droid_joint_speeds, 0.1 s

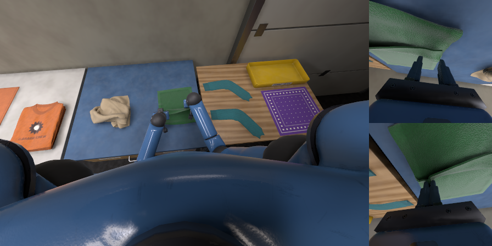R joints -19 5 100 -7 -84 18, 530 -92 864, 38 0 -92, 0 100 0, 4. L joints -23 -9 109 -15 -65 25, 494 100 861, 61 0 -79, 0 100 0, 40. Torso joints 718. Base. Head -6 67. Camera 88 -6 1620, 38 -4 -92, -11 -99 0

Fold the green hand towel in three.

[0.09, 0.28, -0.27, 0.15, -0.37, -0.09, 1.00, -0.04, -0.04, 0.06, -0.02, -0.03, 0.03, 0.58, 0.000, 0.000, 0.000, 0.00, 0.00, 0.00]
